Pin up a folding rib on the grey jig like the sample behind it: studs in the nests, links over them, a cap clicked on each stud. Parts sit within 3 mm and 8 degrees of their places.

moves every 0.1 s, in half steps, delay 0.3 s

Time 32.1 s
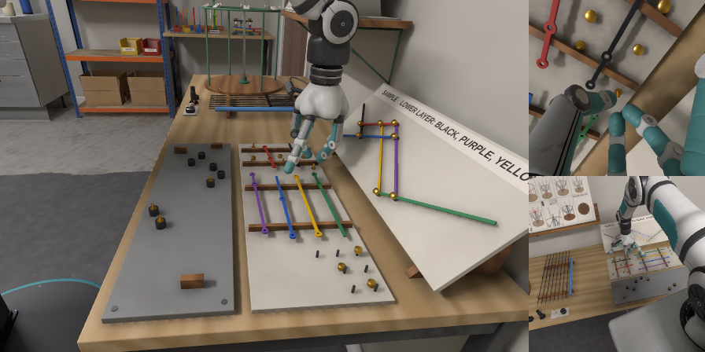C529 R530568400500600500596500471011t500486646i613463629m508511646r492511647l391465633e452441382

R498522498
R498516498
R500508498
R498504498
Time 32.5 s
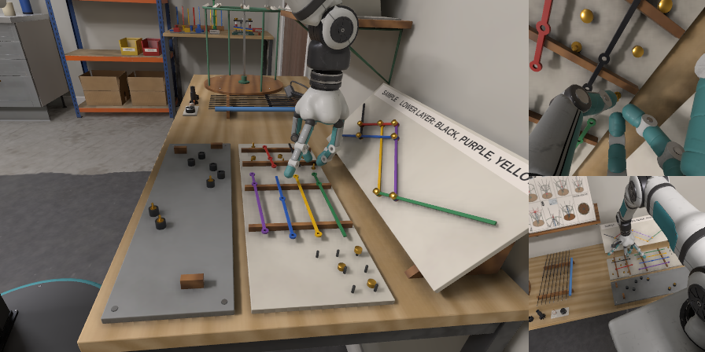C529 R530571400500600500596500471011t500486646i613463629m508511646r492511647l391465633e453444382

hold
hold
Rt500501500m499499500r501498500l496498496
Rt500503500m498498500
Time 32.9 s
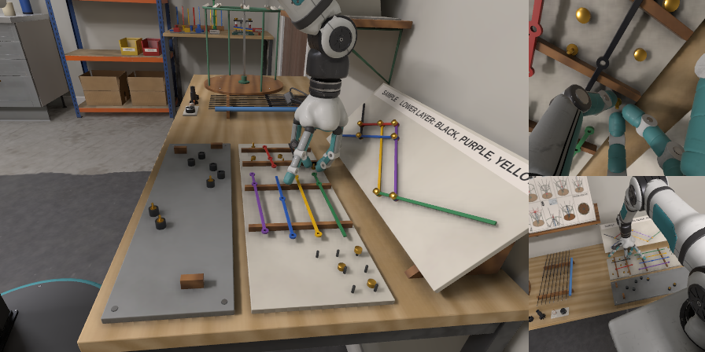C529 R530574400500600500596500471011t500486646i613463629m508511646r492511647l391465633e453447382

Rt500503498i499500501m498498498r502497498l497499497
Rt500501500i500501500m499499500r501499500l497499497
Ri500501500
Rt500503499i499500500m498498499r502497499l497499498
Rt500500501i502499498m499500500r501499500l496499497
